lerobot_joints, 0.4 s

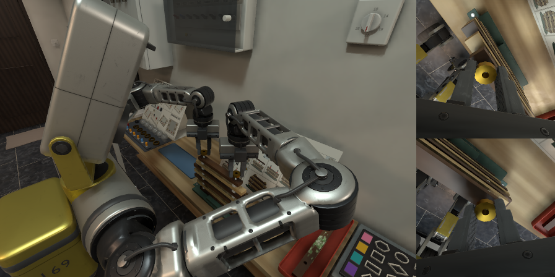R joints 114 31 -97 102 -69 90 -160, 408 -91 990, 0 1 -100, 77 -63 0, 24. L joints 106 27 -88 101 -74 96 -60, 406 71 989, 0 0 -100, 72 -70 0, 25. Torso joints 330. Base. Camera 22 -416 1425, 55 66 -52, 76 -65 -1
{"right_j1.pos": 113.8, "right_j2.pos": 30.6, "right_j3.pos": -97.5, "right_j4.pos": 102.4, "right_j5.pos": -68.9, "right_j6.pos": 90.2, "right_j7.pos": -160.3, "right_grip.pos": 22, "left_j1.pos": 105.9, "left_j2.pos": 27.4, "left_j3.pos": -87.7, "left_j4.pos": 100.9, "left_j5.pos": -74.1, "left_j6.pos": 96.5, "left_j7.pos": -59.6, "left_grip.pos": 23, "t1.pos": 330.2, "forward.pos": 0.0, "left.pos": 0.0, "turn_left.pos": 0.0}

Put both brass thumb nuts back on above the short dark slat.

{"right_j1.pos": 113.0, "right_j2.pos": 30.7, "right_j3.pos": -97.9, "right_j4.pos": 102.9, "right_j5.pos": -69.8, "right_j6.pos": 89.4, "right_j7.pos": -160.1, "right_grip.pos": 18, "left_j1.pos": 105.9, "left_j2.pos": 27.6, "left_j3.pos": -89.3, "left_j4.pos": 101.4, "left_j5.pos": -74.4, "left_j6.pos": 94.9, "left_j7.pos": -59.7, "left_grip.pos": 17, "t1.pos": 329.9, "forward.pos": 0.1, "left.pos": 0.0, "turn_left.pos": 0.0}
